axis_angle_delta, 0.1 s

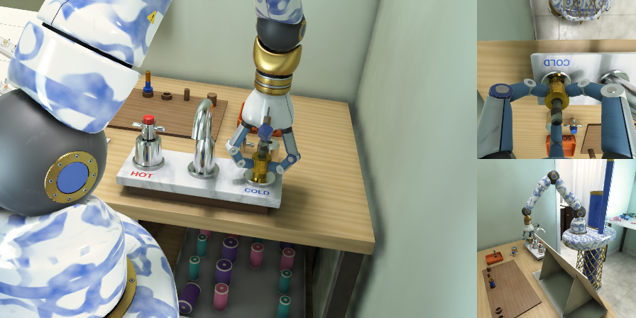R 443 -195 923, 0 0 -100, 51 86 0, 28, tips 0 -22 131, 19 12 132, -19 11 132. Base. Camera -282 -191 1372, 85 4 -52, 11 -99 10

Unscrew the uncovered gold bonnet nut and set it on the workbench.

position: 0.0 -0.1 0.1; rotation: 0.00 0.00 1.00 25.5; gripper: 1.3; thumb: 0.0 0.6 -0.3; index: -1.0 -0.7 -0.7; middle: 1.1 -0.5 -0.6
base: 0.0 0.0 0.0
